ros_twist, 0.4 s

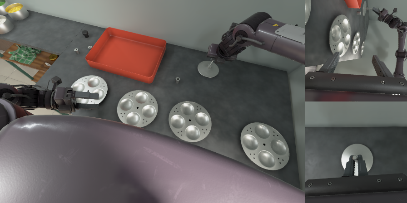R 674 -106 851, 50 5 -87, 10 -100 0, 7. L 258 305 892, 40 -85 -33, 13 -30 95, 80. Base. Camera 113 22 1366, 41 14 -90, 33 -94 0

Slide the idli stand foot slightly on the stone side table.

right_twist: {linear: {x: -0.008, y: -0.001, z: -0.010}, angular: {x: 0.00, y: 0.00, z: 0.00}}
right_gripper: {position: 0.000}
left_twist: {linear: {x: 0.000, y: 0.000, z: 0.000}, angular: {x: 0.00, y: 0.00, z: 0.00}}
left_gripper: {position: 0.080}
cmd_vel: {linear: {x: 0.000, y: 0.000}, angular: {z: 0.000}}
